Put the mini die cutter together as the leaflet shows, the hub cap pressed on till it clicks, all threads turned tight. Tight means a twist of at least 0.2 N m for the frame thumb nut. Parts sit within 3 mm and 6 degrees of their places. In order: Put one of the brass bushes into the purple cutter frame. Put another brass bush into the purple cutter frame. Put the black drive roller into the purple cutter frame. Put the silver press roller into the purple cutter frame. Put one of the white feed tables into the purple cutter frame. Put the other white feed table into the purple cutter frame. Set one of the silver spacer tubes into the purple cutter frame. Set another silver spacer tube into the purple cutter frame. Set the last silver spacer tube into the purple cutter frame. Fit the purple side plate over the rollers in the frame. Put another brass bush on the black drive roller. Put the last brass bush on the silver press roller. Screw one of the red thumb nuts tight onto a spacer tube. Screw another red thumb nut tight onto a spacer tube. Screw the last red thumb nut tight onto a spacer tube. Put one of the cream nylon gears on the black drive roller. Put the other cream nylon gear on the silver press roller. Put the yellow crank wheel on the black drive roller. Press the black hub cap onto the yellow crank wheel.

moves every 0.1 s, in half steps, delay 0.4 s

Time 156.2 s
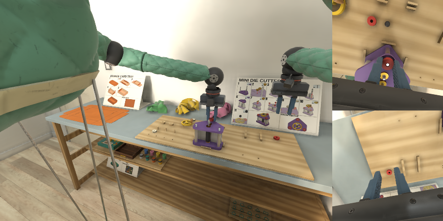C520 R620568406500600500411500545029e595513282 L553586435500600500583500444023e431497457

hold
hold
hold
L498498500500492498500
L498498500500454498500e510510490
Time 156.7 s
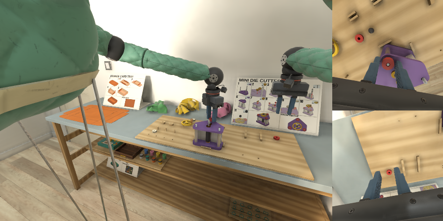C520 R620568406500600500411500545029e595513282 L553586435500600500537500407033e433493458

L496496499500412500500
L496496499500390500500
L496498497500388500500
L498498498500384500500
L498496498500384500500e507536475
L498496500500384500500
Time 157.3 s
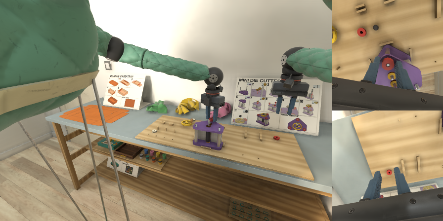C520 R620569406500600500411500545029e595513282 L553586436501600500565500424033e432495458

L498496500500384500500
L496498497500386500500e506538473
L496498497500384500500
L496498499500386500500
L498498500500384500500
